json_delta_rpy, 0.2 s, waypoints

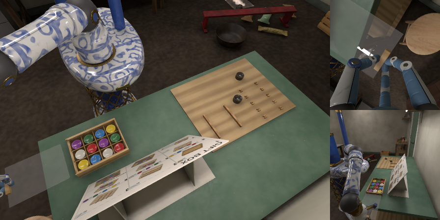R 383 -464 829, -1 27 -96, -1 -96 -27, 6, tips 0 -21 147, 5 4 145, -5 4 146. Base. Camera 742 -43 1511, -46 25 -85, 47 88 0

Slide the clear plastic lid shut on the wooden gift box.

{"arm": {"position": {"x": -2.5, "y": 10.6, "z": 0.8}, "rotation": {"roll": 0.7, "pitch": 0.0, "yaw": 0.0}, "grip": 0.17, "thumb": {"thumb_x": 0.0, "thumb_y": 27.6, "thumb_z": -16.2}, "index": {"index_x": -28.2, "index_y": -17.2, "index_z": -25.9}, "middle": {"middle_x": 28.5, "middle_y": -18.3, "middle_z": -27.2}}}
